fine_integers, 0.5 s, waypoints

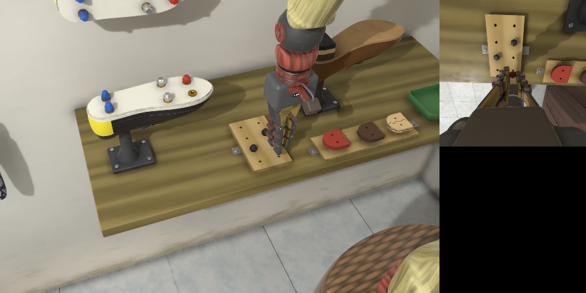R 507 -56 65, 2 1 -100, -5 -100 -1, 14. Camera -60 391 787, 61 -32 -72, -45 -89 1
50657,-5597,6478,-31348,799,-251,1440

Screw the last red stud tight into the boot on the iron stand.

52009,-3622,16922,-28805,-12447,-87,918
